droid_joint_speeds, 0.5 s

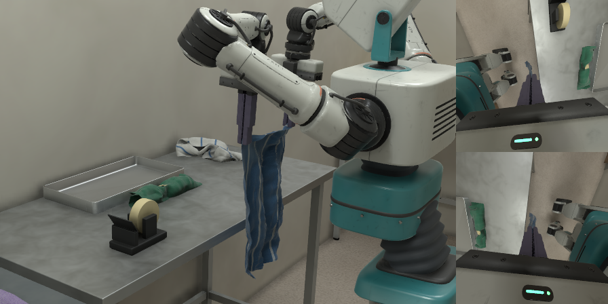R joints 143 30 -116 117 -50 74 161, 351 -101 1061, 5 3 -100, -100 0 -5, 3. L joints 130 37 -102 118 -59 85 167, 350 115 1061, 5 -3 -100, 100 0 5, 3. Torso joints 334. Base. Camera -409 1339 1446, 53 -80 -28, -83 -56 3

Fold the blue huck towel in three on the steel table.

[0.00, 0.00, 0.00, 0.00, 0.00, 0.00, 0.00, 0.97, 0.00, 0.00, 0.00, -0.01, 0.00, 0.00, 0.00, 0.99, 0.000, 0.000, 0.000, 0.000]
